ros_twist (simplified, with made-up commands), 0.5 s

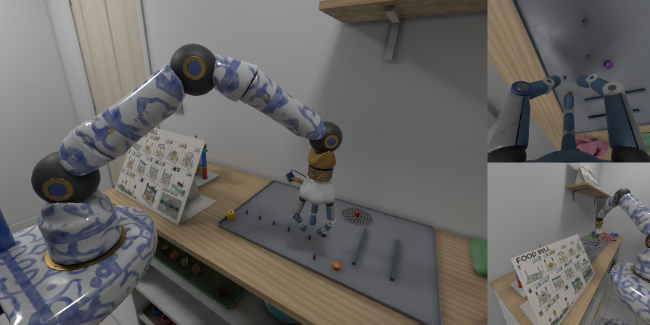R 455 -393 96, 0 1 -100, 71 -70 -1, 31, tips 0 -24 147, 20 12 147, -20 12 146. Base. Camera -94 -542 504, 76 53 -38, 57 -82 0

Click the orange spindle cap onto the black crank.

twist: {linear: {x: -0.036, y: -0.139, z: -0.056}, angular: {x: 0.00, y: 0.00, z: 0.16}}
gripper: {position: 0.031}
thumb: {thumb_x: 0.000, thumb_y: 0.000, thumb_z: 0.000}
index: {index_x: 0.000, index_y: 0.000, index_z: 0.000}
middle: {middle_x: 0.000, middle_y: 0.000, middle_z: 0.000}
cmd_vel: {linear: {x: 0.000, y: 0.000}, angular: {z: 0.000}}
